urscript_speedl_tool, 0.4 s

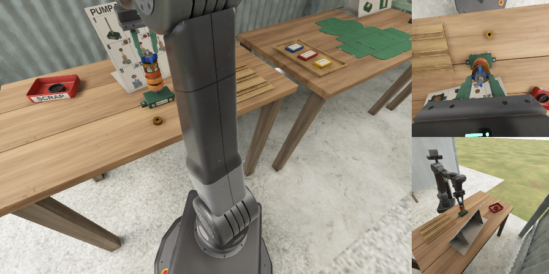R -181 285 576, 0 100 0, -87 0 -49, 39. Base. Head 11 51. Camera 1303, 0 78 63, 100 0 0

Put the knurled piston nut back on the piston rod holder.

speedl(in_tool([0.030, 0.013, -0.081, 0.00, 0.00, 0.02]), a=5)
rq_move(140)
set_base([0.000, 0.000, 0.000])
set_head([0.00, 0.00])
